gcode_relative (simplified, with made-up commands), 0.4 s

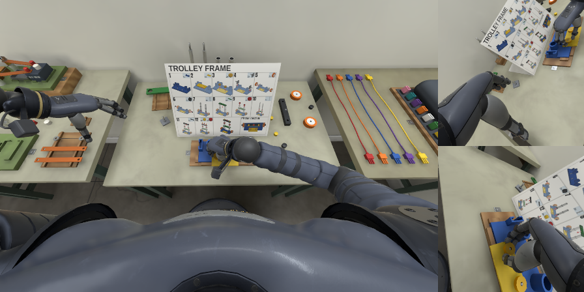R 354 10 45, 0 1 -100, 70 71 1, 21, tips 14 29 124, 24 64 126, 7 65 126, -10 41 59, -22 41 53. L 379 350 224, 0 0 -100, -77 64 0, 96, tips 15 12 123, 21 -106 124, 4 -106 125, -13 -107 122, -28 -104 102. Base. Head 0 63. Camera 112 1 613, 45 0 -89, 0 -100 0

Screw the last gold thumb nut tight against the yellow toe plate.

T1 G91 G1 X-0.2 Y0.5 Z-0.6 A0.0 B0.2 C34.3 S31.7
T1 M100 (thumb) -0.5 -4.9 0.1
T1 M100 (index) 0.4 5.2 0.1
T1 M100 (middle) 0.0 5.0 0.6
T1 M100 (ring) 0.7 -1.7 2.4
T1 M100 (little) -0.3 0.0 1.9
